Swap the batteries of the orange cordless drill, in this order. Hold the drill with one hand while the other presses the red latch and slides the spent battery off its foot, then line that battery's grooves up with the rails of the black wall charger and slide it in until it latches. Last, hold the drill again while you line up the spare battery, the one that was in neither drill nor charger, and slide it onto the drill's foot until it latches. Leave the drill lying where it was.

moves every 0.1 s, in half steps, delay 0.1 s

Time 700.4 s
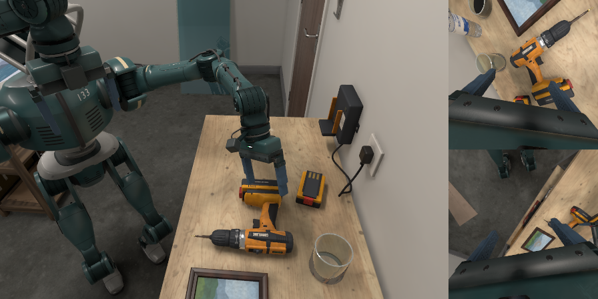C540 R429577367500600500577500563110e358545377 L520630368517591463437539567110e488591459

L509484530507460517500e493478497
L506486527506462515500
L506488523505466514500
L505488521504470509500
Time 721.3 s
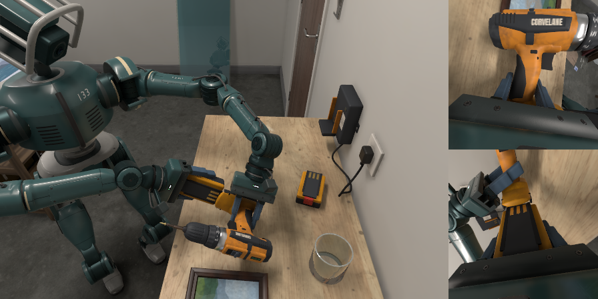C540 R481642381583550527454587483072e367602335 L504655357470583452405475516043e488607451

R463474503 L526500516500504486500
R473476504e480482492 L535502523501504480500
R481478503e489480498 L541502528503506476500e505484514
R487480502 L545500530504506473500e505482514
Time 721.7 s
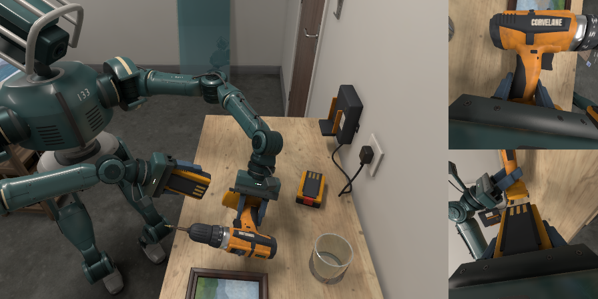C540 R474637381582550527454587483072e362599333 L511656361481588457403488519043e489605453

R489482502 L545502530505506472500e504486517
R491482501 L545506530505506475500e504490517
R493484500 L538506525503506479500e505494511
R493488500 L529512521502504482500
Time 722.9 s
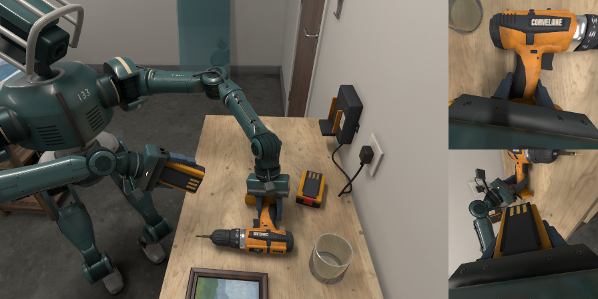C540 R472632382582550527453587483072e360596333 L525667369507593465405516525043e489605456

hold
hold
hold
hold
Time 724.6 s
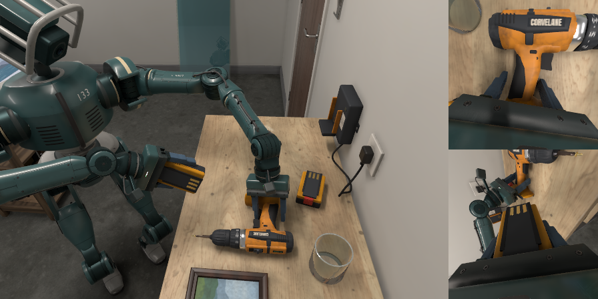C540 R472632381582550527454587483072e360596333 L525664370507593465405517526064e490603458

R499498498499500503500 L490422517498506497525
R501496497501500504500 L488424518498512494500e498460533
R501494497502500503500 L483432518499518491500e498466533
R501494494502500503500 L482442517497522488500
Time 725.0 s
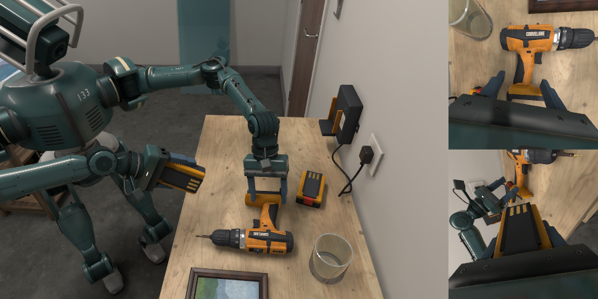C540 R472632381581551528452586483072e360595333 L523648374508593463407521532082e490596465

R502494492503500505500 L482454517497526485500
R502494492503500508500 L480460516496530483500
R500494493503500508500 L478464515495534482500
R502492492503502505500 L480466516495534482500
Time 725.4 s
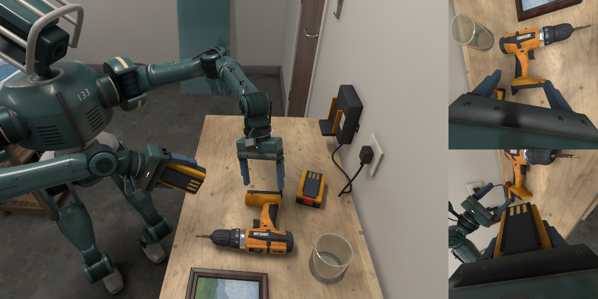C540 R472631379579554529448584485072e361595333 L518638377511590459419532549089e490594473

R503494493503502505500 L480466516495532482500
R502494492503500508500 L480464516495532482500
R502492492503500508500 L480464516495532482500
R502492492504500507500 L480464516495534482500
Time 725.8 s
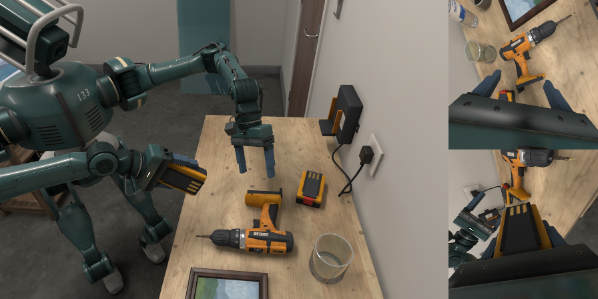C540 R473630378577557529444582487072e361595334 L514632381513587453436544563089e489594479

R500492493504500507500 L478466517496534483500e495496532
R500494493503500508500 L477466516496532483500e494494531
R501492494502500506500 L478466515495532482500
R501492494503500505500 L480468513494532480500
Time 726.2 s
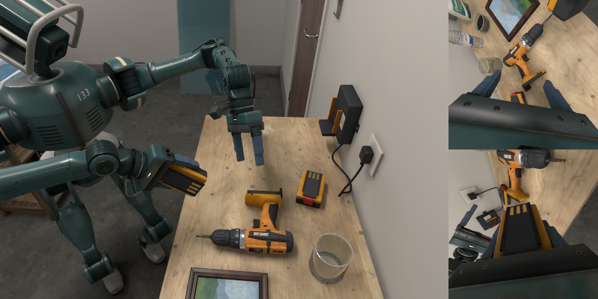C540 R473629376573561531439579489072e362596334 L509623385512583446463554575089e488593488

R502492492504500507500 L480472513495530479500
R502494492503500508500 L478476510497530478500
R502492492503500508500 L480478509497528478500
R502492492502500506500 L480482506496528476500
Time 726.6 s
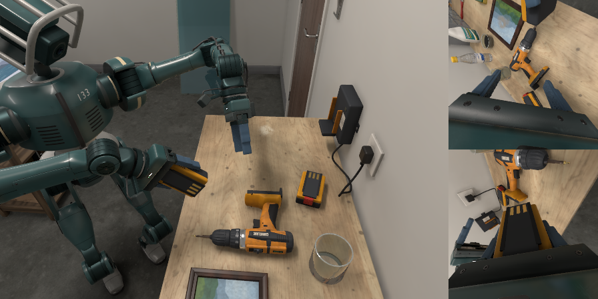C540 R473628375570564533435576491072e364596335 L505617387512579440490561579089e487595493

R502494492503500505500 L482484505495528475500
R503494493504500507500 L481486503496528473500
R501492494503500508500 L481486503496526473500
R500492493503500508500 L481488503496526473500
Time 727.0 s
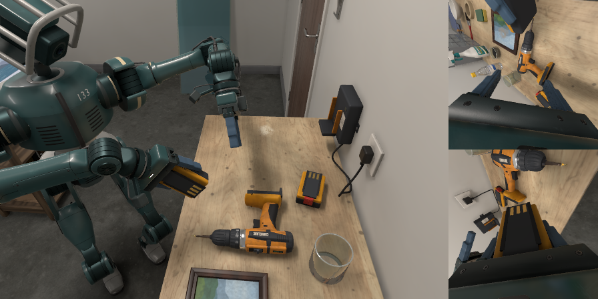C540 R474627373566566535431572493072e365596335 L501614388515575435519562576089e487596496

R502492492503502508500 L482488505496526473500
R502494492504502507500 L481486503496526473500
R502492492503500505500 L479486505495526475500
R500492493502500506500 L479486505495526475500
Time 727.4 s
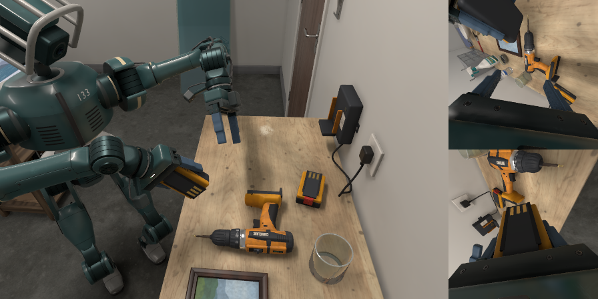C540 R474626371563569536427569496072e367596336 L497611389516570430545558568089e486598500

R502492492503500508500 L481488503496528473500
R502494492503500508500 L481488503496528473500
R502494492504500507500 L481488503496526473500
R501492494503500505500 L479492502498524472500
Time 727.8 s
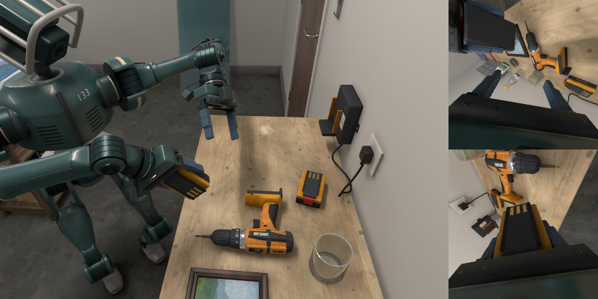C540 R475625370559571538424565497072e369596338 L492609390515564425568549555089e485599503

R501492494502500506500 L480496499497522471500
R502492492503500508500 L481500496497522471500
R502492492504500507500 L482502495496522469500e495500511
R500492493504500507500 L483504492498520468500
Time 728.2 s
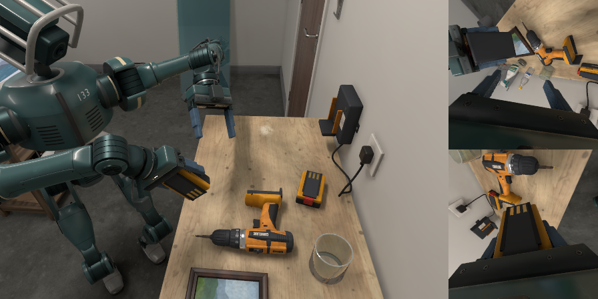C540 R475623368555573540421561499072e371595340 L488608390515559421585533541089e484600505

R500492493503502508500 L481508493498518468500
R502492492502502506500 L480510492498518468500
R502494492502500506500 L483510492498518468500
R502492492503500508500 L483508492496520466500
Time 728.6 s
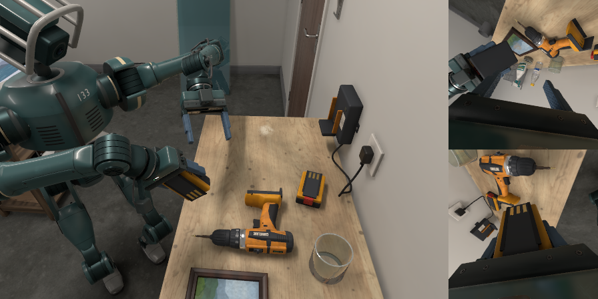C540 R475622367552575541418557501072e373595342 L484610388518553417596511528089e484601506

R502492492504500507500 L483508492496520466500
R501492494504500507500 L480508492498518468500
R500494493503500508500 L480510492498518468500
R502492492502500506500 L480510492498520468500
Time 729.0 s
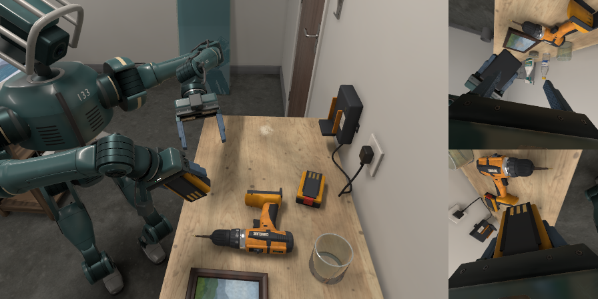C540 R476621365548576544415552502072e376594344 L480612386518547414598487514089e484602507

R503492493502500506500 L483508492498518468500
R500492493503500505500 L484510487497516471500
R501492494503500505500 L485512481496516473500
R501494494502500506500 L489514476497514478500
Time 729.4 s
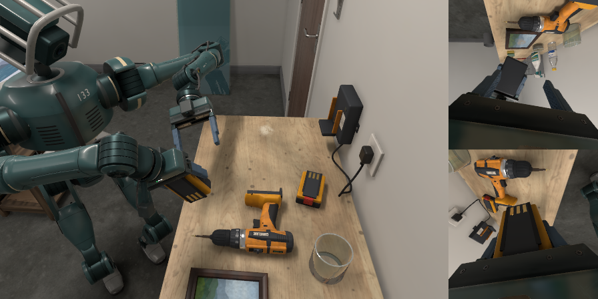C540 R476620363544577545412548503072e379593347 L477614384517541410594465502089e484603506

R501496497501500504500 L494516473498510482500
R499498498 L499514469499506488500
R499498496 L500512471
L502508482
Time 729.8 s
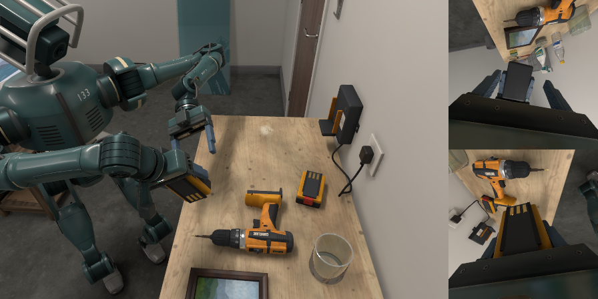C540 R476619363542578546411546503072e381593349 L476617378515538409589454496089e486602500

L502504492
hold
hold
hold
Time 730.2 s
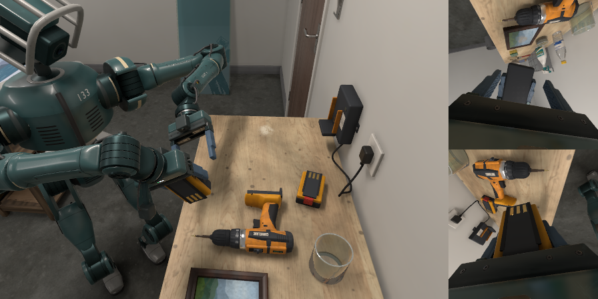C540 R476619363542578546411546503072e381593349 L476618376515538409589455496089e487602499

L496500493499500498500
L492500484
L494504473499500498500e508490473
L499510467e509492467
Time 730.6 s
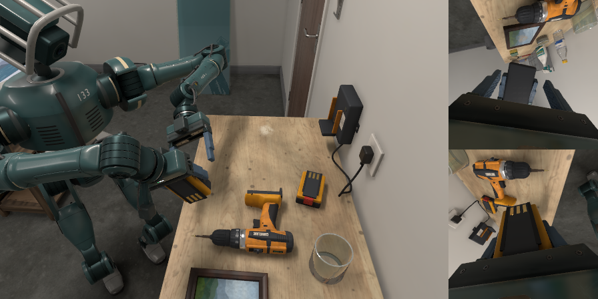C540 R476619363542578546411546503072e381593349 L475618373515537409589454496089e488601495

L501512463e510494464
L503514462e508496458
L506516462
L506514467
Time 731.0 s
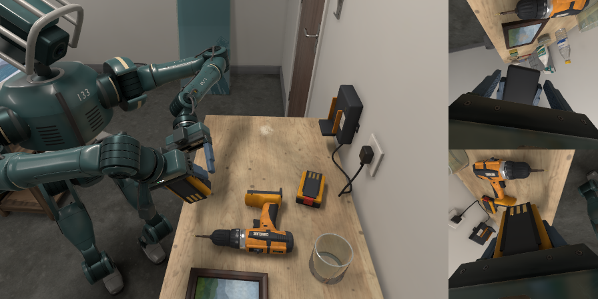C540 R476619363542578546411546503072e381593349 L475621365515537408589454496089e489601489

L505510475
L503506483
L500504490
hold
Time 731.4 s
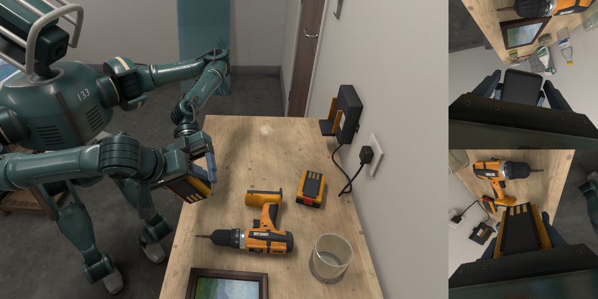C540 R476619363542578546411546503072e381593349 L476623360515537408589454496089e490601483

hold
hold
L499500503499500498460
L498500501499500498460
L500498500500500500460
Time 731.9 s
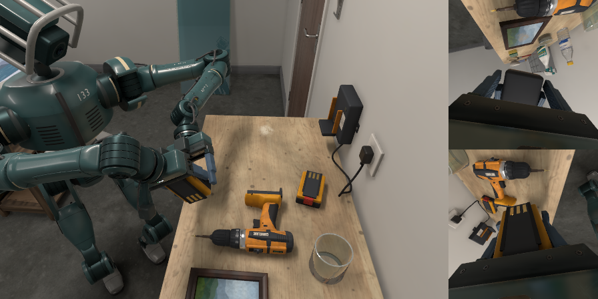C540 R476619363542578546411546504072e381593349 L476623360516537408588453497078e491601483

L500498500500500500460
R500498500500500500500 L500500500500500500490
L498500501500500500490
R498498501 L498500501500500500490
hold
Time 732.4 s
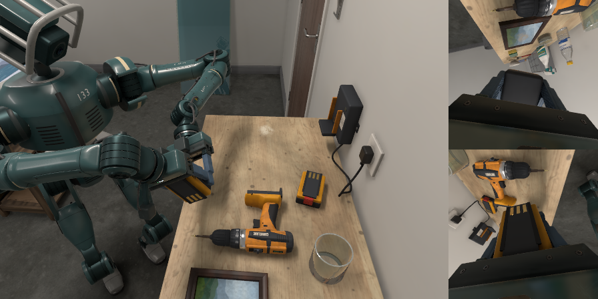C540 R476619363542578546411546504072e381593349 L477623360516537408588453497072e490601483

hold
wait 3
R501500502500500500518
hold
hold
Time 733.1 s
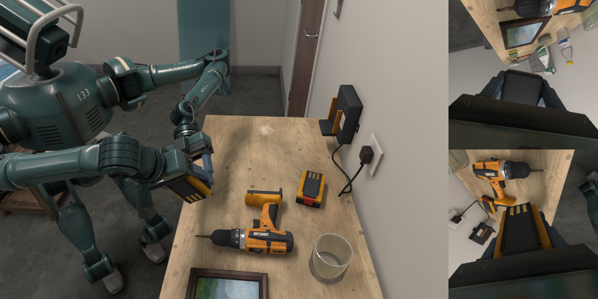C540 R476619363542578546411546504072e381593349 L476623360516537408588453497072e490601483

hold
hold
L496492498
R495492496
R484474484
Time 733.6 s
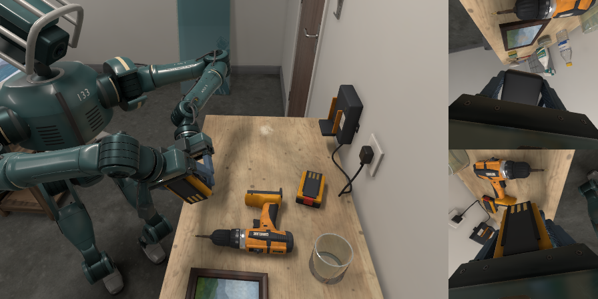C540 R476619362542578546411546504090e380593349 L477624360516537409589454497072e490601483

R473454470 L501492502498500501500
R465440463 L506494506498498501500
R466440465 L517494515496492501500
R473446470 L531494528494488502500
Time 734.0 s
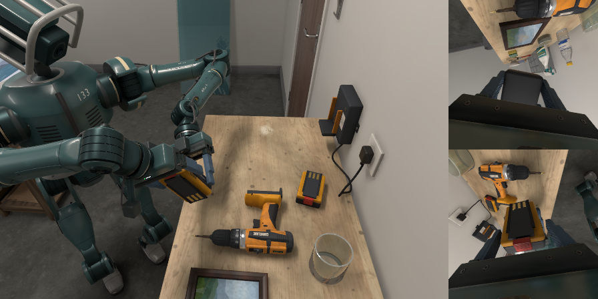C540 R470608356542578546411546504090e377587347 L477623361517537409589454498072e490602484

R480460477 L547494541493482504500
R484474484 L569492555490472507500
R490486492 L573490564489470505500
L581490573487466506500
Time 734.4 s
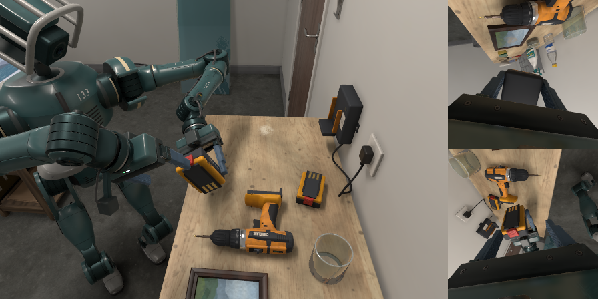C540 R466601352542578546411546504090e376584348 L488622370530532410589457514072e488606495

L585490575487466506500
L588488576487466506500
L586490577487466506500
L584490578487464506500
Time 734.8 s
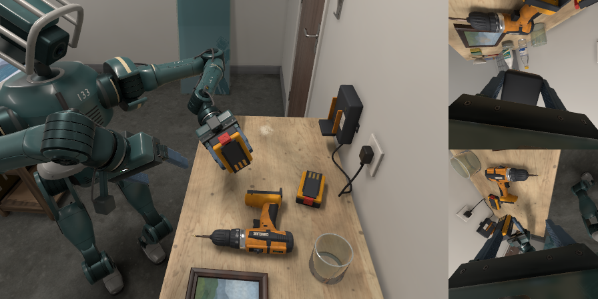C540 R466600352542578546411546504090e376584348 L507620386550526418584463540072e483609509

L585490580487464506500
R500500500 L585488580489464505500
L585492580489464505500
L583490579487466506500
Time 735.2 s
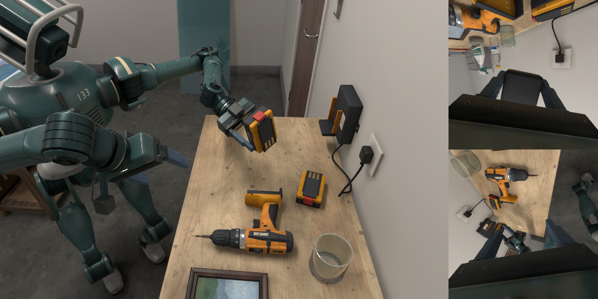C540 R466600352542578546411545504090e376584348 L525618403569523432572472563072e479611517

L583492579487466506500
L583490579487464506500
L584490581487464506500
L582492582489466505500
